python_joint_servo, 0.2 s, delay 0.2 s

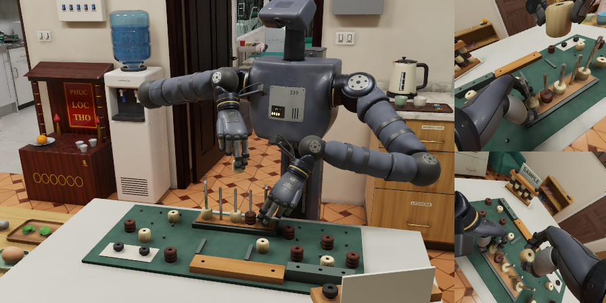R joints 91 28 -76 106 69 -77 44, 525 2 210, 0 0 -100, 82 58 0, 25, tips 16 25 124, 24 64 125, 6 65 126, -10 42 56, -22 41 51. L joints 49 43 -61 123 36 -71 80, 499 72 53, 1 -41 -91, -100 -2 0, 29, tips 15 -24 125, 24 -68 126, 6 -68 125, -10 -43 56, -22 -42 51. Torso joints 677. Base. Camera 1493 432 630, -85 -40 -35, -43 90 -2
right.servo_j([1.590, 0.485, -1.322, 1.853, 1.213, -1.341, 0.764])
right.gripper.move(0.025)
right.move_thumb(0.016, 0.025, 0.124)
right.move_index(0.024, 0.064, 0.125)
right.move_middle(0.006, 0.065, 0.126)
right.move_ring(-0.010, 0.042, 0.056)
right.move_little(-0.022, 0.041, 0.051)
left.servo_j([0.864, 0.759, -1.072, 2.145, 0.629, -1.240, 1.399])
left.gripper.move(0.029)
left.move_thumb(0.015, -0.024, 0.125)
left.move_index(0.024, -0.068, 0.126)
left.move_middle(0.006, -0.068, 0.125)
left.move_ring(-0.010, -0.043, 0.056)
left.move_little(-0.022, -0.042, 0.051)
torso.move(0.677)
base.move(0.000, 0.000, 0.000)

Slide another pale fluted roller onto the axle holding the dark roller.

right.servo_j([1.567, 0.433, -1.331, 1.877, 1.190, -1.324, 0.776])
right.gripper.move(0.010)
right.move_thumb(0.016, 0.039, 0.121)
right.move_index(0.023, 0.059, 0.124)
right.move_middle(0.005, 0.057, 0.123)
right.move_ring(-0.011, 0.042, 0.056)
right.move_little(-0.021, 0.041, 0.051)
left.servo_j([0.887, 0.759, -1.056, 2.158, 0.661, -1.268, 1.397])
left.gripper.move(0.043)
left.move_thumb(0.015, -0.015, 0.124)
left.move_index(0.024, -0.077, 0.125)
left.move_middle(0.006, -0.078, 0.125)
left.move_ring(-0.010, -0.042, 0.060)
left.move_little(-0.022, -0.041, 0.054)
